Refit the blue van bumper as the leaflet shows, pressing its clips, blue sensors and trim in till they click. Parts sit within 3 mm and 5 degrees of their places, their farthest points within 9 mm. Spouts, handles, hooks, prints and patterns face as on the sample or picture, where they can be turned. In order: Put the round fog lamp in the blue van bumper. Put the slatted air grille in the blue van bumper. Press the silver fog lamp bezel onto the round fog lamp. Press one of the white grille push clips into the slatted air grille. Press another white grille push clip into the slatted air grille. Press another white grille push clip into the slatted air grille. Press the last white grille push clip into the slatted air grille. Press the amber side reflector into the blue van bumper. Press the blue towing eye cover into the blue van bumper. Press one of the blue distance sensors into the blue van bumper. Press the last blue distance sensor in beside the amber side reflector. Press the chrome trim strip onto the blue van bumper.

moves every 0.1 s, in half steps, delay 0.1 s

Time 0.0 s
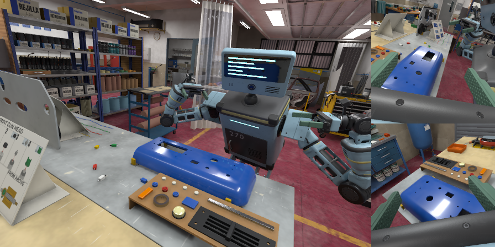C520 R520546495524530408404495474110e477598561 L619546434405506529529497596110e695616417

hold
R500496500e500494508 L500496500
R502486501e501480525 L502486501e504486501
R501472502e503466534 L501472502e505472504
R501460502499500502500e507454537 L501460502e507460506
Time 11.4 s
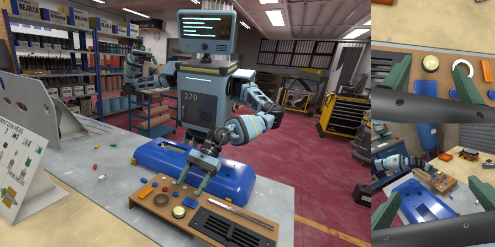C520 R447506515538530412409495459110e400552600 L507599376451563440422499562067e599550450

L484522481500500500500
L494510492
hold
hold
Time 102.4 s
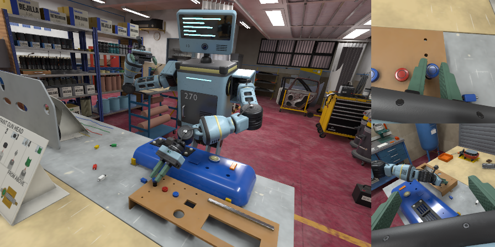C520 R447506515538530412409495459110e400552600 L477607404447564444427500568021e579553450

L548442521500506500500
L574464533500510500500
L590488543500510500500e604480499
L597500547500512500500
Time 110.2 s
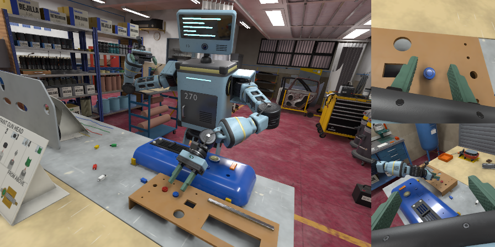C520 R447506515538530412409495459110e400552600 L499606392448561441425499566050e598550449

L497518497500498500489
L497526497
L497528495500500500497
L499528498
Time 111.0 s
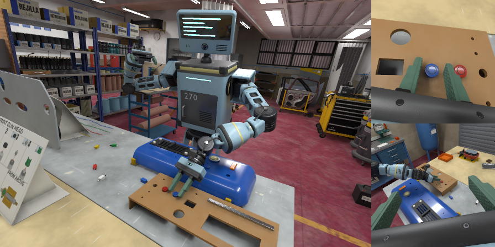C520 R447506515538530412409495459110e400552600 L498614391448561441424499565036e595554450

L500500500500500500464
hold
hold
hold
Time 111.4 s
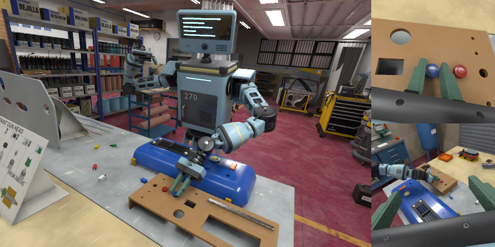C520 R447506515538530412409495459110e400552600 L498614391448561441424499565022e595554450

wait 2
L500488500
L500472500
L500456500
L503446503
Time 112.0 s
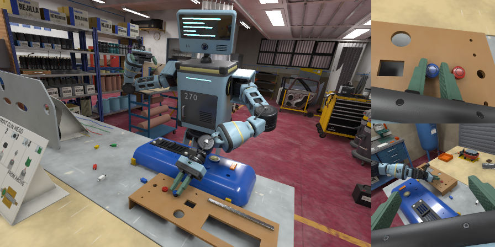C520 R447506515538530412409495459110e400552600 L498611391448561440424499565021e596552450

L524438511
L546442521
L574464533500502500500
L590488543500504500500
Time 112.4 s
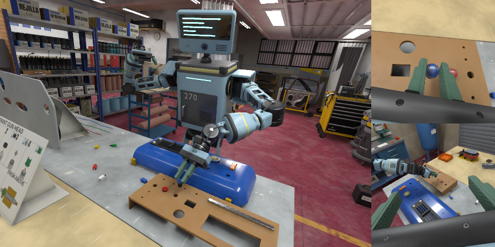C520 R447506515538530412409495459110e400552600 L505598395448561441424500565021e608545450

L599500548500504500500
L599500548502504501500
L599502548502504501500
L597502547500504500500
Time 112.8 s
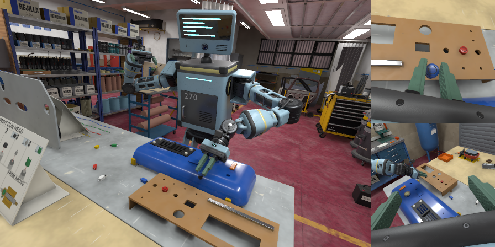C520 R447506515538530413409495459110e400552600 L523597404447561442426499567021e625543456

L596502545500504500500
L590502543500504500500
L568506533500504500500
L546514523
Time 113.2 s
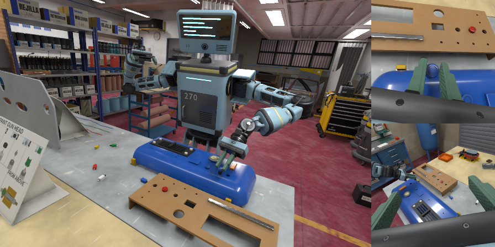C520 R447506515538530412409495459110e400552600 L546598414445561443428499569021e647539470

L524520511
L508520502
L502514499
hold
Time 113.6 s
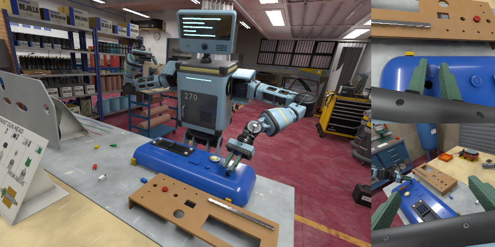C520 R447506515538530412409495459110e400552600 L550601417444561444428499570021e649539472

hold
hold
L506502510
L510504517500502500500
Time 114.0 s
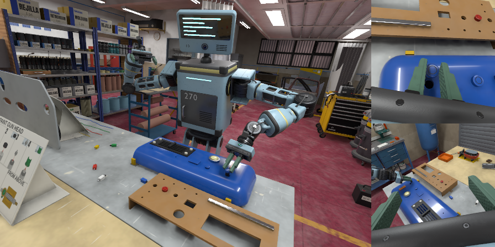C520 R447506515538530412409495459110e400552600 L550602417444561444428499570021e649539472

L510508515
L508514510
L504520507
L501524502
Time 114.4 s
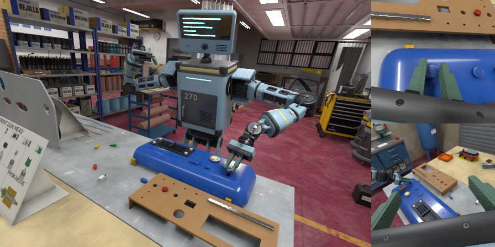C520 R447506515538530412409495459110e400552600 L552604420444561444429499570021e651539474

L500526500
L500524500
L500514500
hold
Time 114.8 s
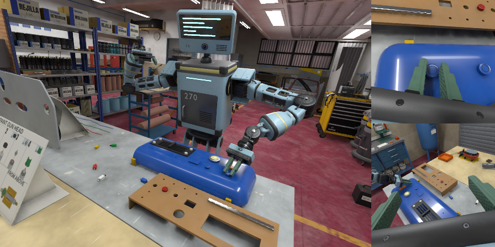C520 R447506515538530412409495459110e400552600 L552608420444561444429499571021e650541473

L499510502502500499500
hold
hold
L503520503505500495500
L505530505508500494500
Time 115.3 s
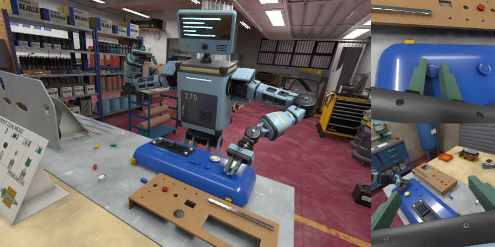C520 R447506515538530412409495459110e400552600 L552608420444561444429499570021e650541473

L505538505508500492500
L506546508508500492500
L506548508
L506546508
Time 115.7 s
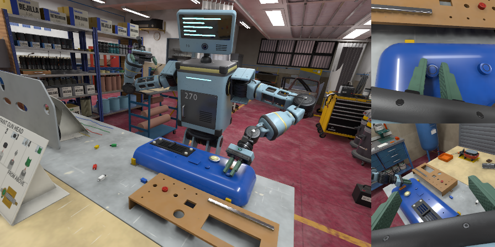C520 R447506516538530412409495459110e400552600 L552608420444561444429500571021e649541473

L505536505510500494500
L503524505507500498500
L501516502
L501510502504500499500
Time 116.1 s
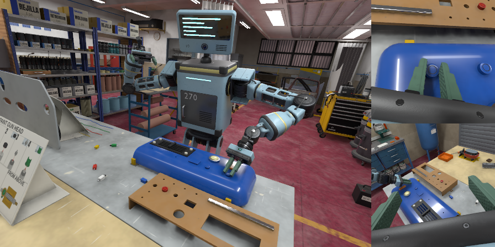C520 R447507515538530413409495459110e400552600 L552608420444561444429500571021e649541473

L501508502
hold
hold
hold
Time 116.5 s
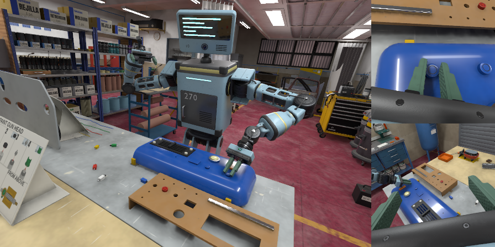C520 R447506515538530412409495459110e400552600 L552608420444562444429500571021e650541473

L499504502502500501500
L500500500
L500498500
L500496500
hold
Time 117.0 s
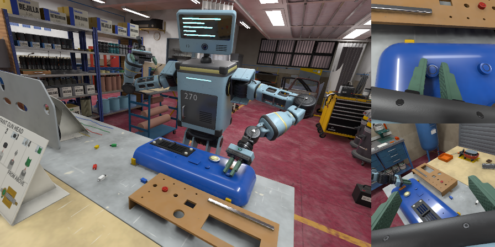C520 R447506515538530412409495459110e400552600 L552608420444562444429500571021e650541473

hold
L500498500499500502516
L500500500500500500500
hold
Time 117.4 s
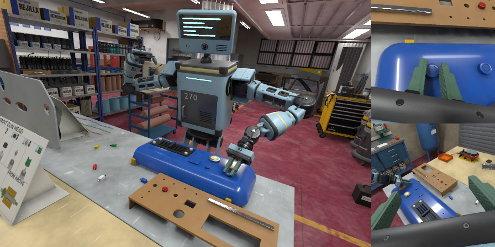C520 R447506515538530412409494459110e400552600 L552608419444562444429500571035e650541473

hold
hold
hold
hold
hold
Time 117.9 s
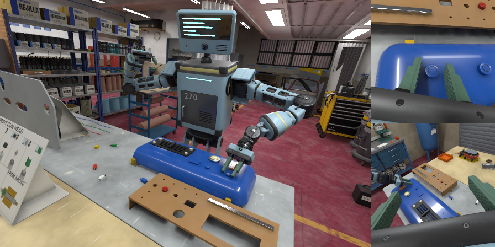C520 R447506515538530412409495459110e400552600 L552608420445562445429500571037e649541473

hold
L500486500
L501468496500500500505
L501444480
L503434466500500500505
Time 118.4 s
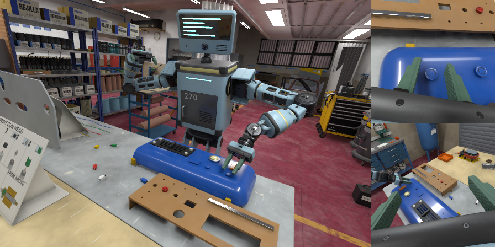C520 R447506515538530412409495459110e400552600 L553604419445562445429500571042e650540474

L504446464
L506470471
L503486482
hold
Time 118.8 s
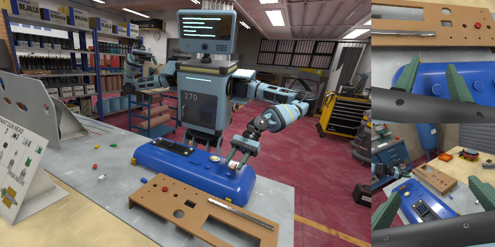C520 R447506515538530412409495459110e400552600 L553594412445562445429500571044e651536474

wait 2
B500501500
B502505500
B504510500
B505516501
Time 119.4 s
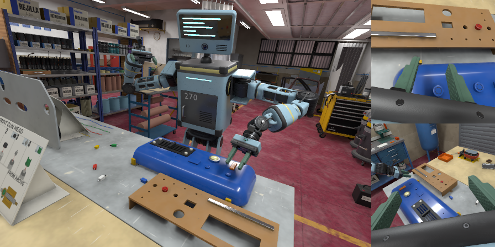C520 R448506515538530412409495459110e401552599 L554593411445562444429500571044e653536473

B506522501
B508527500
B509530500
B510532501
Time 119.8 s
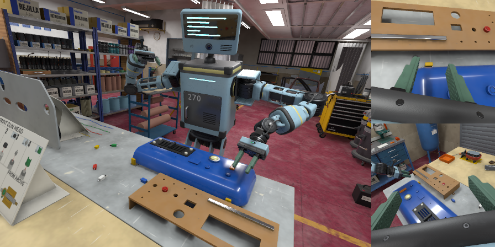C520 R454506508538530413409495459110e407552593 L560593405445562444429500571044e658536467

B511535501
B511536501
B511536501
B511535501
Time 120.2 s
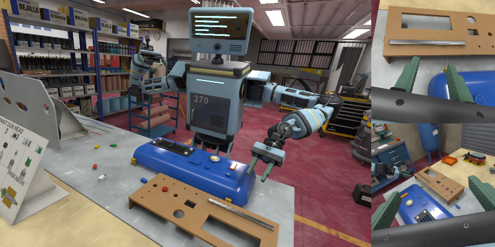C520 R466506494538530413409495458110e420552578 L573593392445562444429500570044e672536453

B510534500
B510532500
B509528501
B507524501
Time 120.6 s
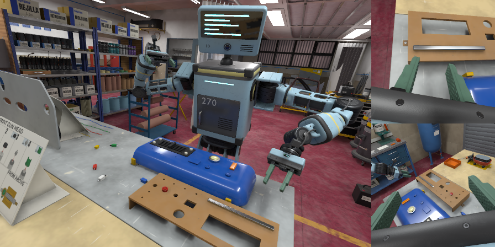C520 R475506484538530413409495458110e428552570 L582593382445562444429500570044e679536445

B506520500
B505515500
B503509500
hold
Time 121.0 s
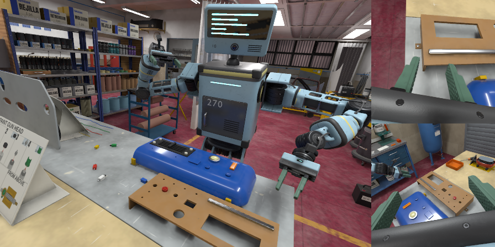C520 R483506477539530413409495458110e435552562 L589594374445562444429500570044e687536438

hold
hold
hold
hold
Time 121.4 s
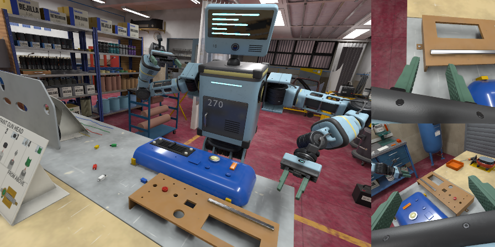C520 R482506477539530413409495458110e434552562 L589593375445562444429500570044e686536438

hold
L497498497499500502500
L490490491495502503500
L480482482490506506500
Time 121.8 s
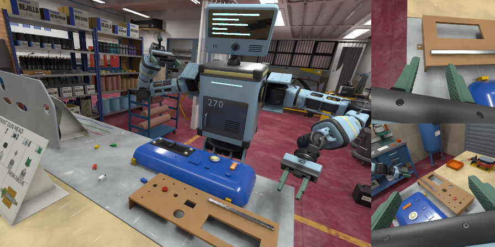C520 R482506477539530413409495458110e435552562 L589593374445562444429500570044e686536437

L469474475487508511500
L459466468484510514500
L449458465481514518500
L443450466478520521500
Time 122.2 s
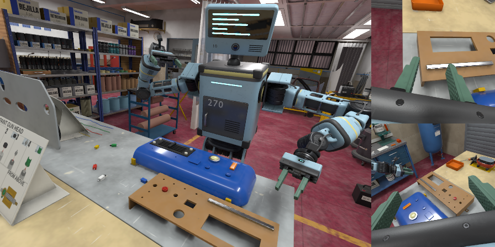C520 R482506477539530413409495458110e435552562 L583588369437552442433502574044e684537435

L436444468476524520500
L430442475474528520500
L428444484474532520500
L427452495475536516500
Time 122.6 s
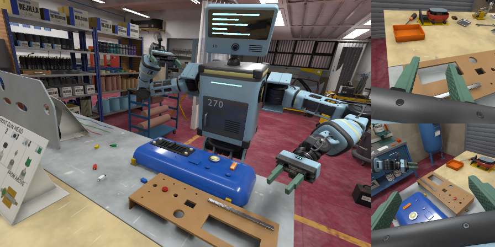C520 R482506477539530413409495458110e435552562 L569576362421531447446507584044e678540430

L429458503476540512500e455512469
L430470512479544507500e452518472
L438490523483544502500e451522474
L445502528485544496500e449520476
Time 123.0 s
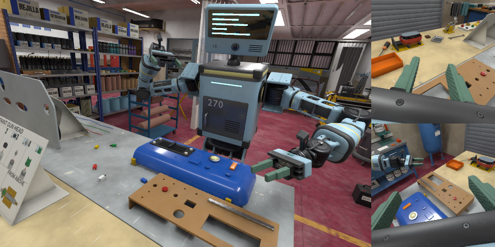C520 R482506477539530413409495458110e435552562 L554567363406516469472518594044e668543423

L452522531489544489500e446522477
L463532529490542483500e446520479
L474548528494540476500e447520481
L484556527499536473500e448520484
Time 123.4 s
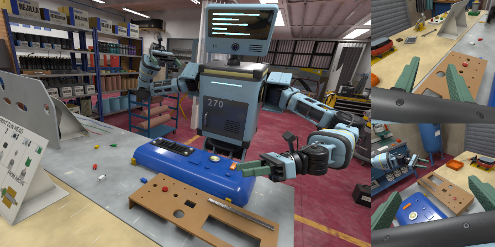C520 R482506477538530413409495458110e435552562 L543571369402521499505528596044e657548418

L494562521502530469500e450518486
L504564518503526466500e453516491
L510566517506524464500e455516492
L515562514505520466500e458514495
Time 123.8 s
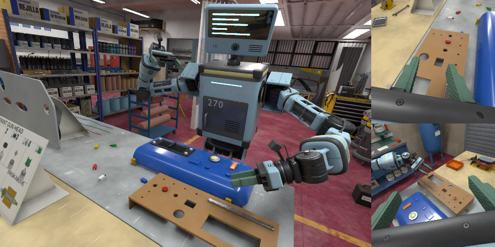C520 R482506477539530413409495458110e435552562 L542584374412542521533523592044e646552415

L518556511506514469500e464512496
L519544507506510471500e469508498
L519542507507508475500e473510499
L517532507506506479500e478508498
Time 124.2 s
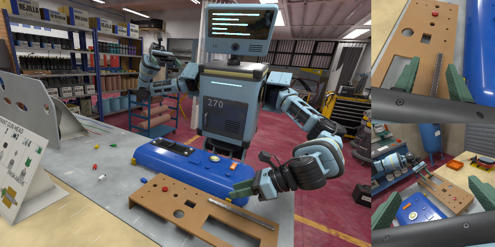C520 R482506477539530413409495458110e435552562 L545596376427560533547509588044e638555414

L514522504504504485500e484504500
L507516504503504490500e490502499
L504508501e496502499
hold
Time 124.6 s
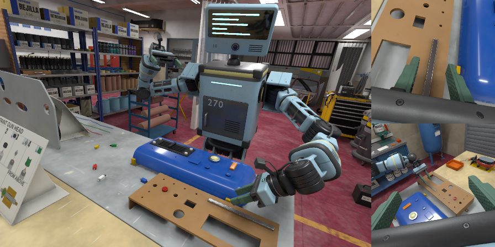C520 R482506477539530413409495458110e434552562 L548601377437568538551500586044e634556414

hold
hold
L502500501500500500490
L509502496
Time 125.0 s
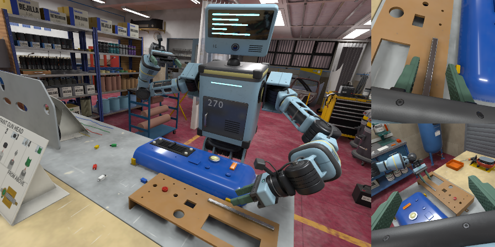C520 R482506477539530413409495458110e434552562 L548601377437568538551500586044e635556414

L519504491499500498488
L517512490
L510522494
L504530499
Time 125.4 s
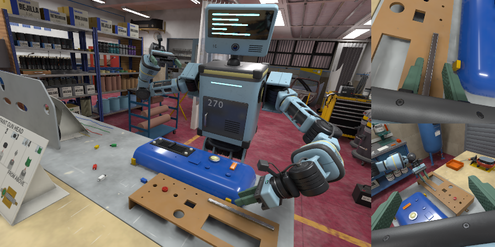C520 R482506477539530413409495458110e434552562 L551602375437568537551500586032e635556414

L500530500500500500497
L500530500
L500530500
L500528500
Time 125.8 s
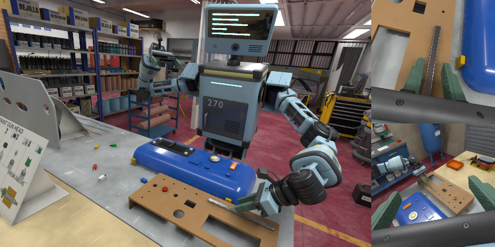C520 R482506477539530413409495458110e434552562 L551610375437568537551500586029e633559415

L500522500
L500512500
hold
hold
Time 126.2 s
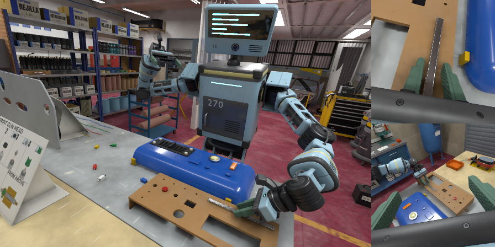C520 R482506477539530413409495458110e434552562 L551613375437568537551500586029e632561415

L500500500500500500471
hold
hold
hold
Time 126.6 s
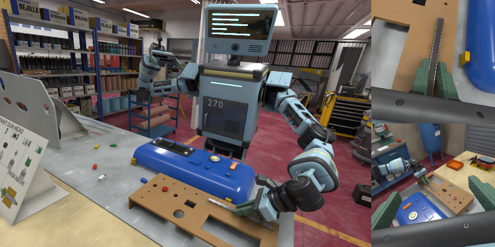C520 R482506477539530413409495458110e434552562 L551613375437568537551500586014e632561415

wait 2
L500488500
L500470500
L499446502
L494432507
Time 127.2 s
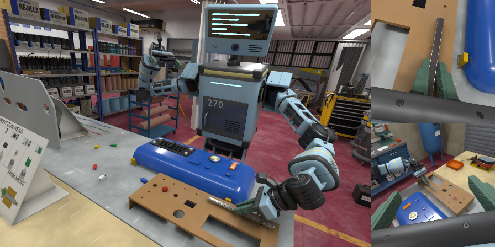C520 R482506477539530413409495458110e434552562 L551611375437568537551500586014e633559415

L470444533
L444464561
L431486579
L426494581
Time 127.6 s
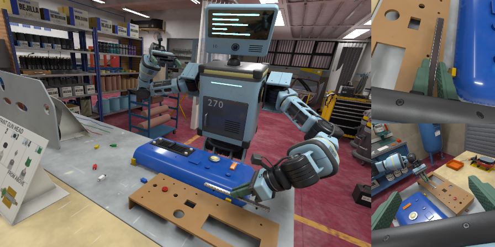C520 R482506477539530413409495458110e434552562 L545599382438569537551500586014e637556414

L426500583
L426500583
L426500583e471502498
L426500583e463500498
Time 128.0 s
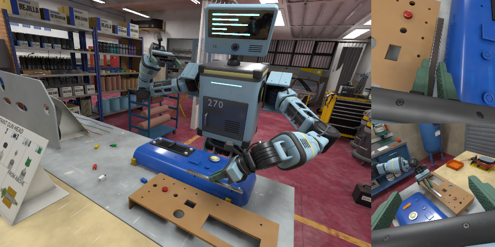C520 R482506477539530413409495458110e434552562 L529599400438569537551500586014e634558414

L426500583
L425500585
L427500584
L428500582
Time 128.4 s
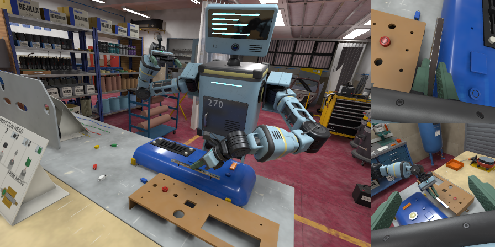C520 R482506477539530413409495458110e435552562 L511599421438569538551500586014e621559414

L426500581
L426498583
L426500583
L426500581
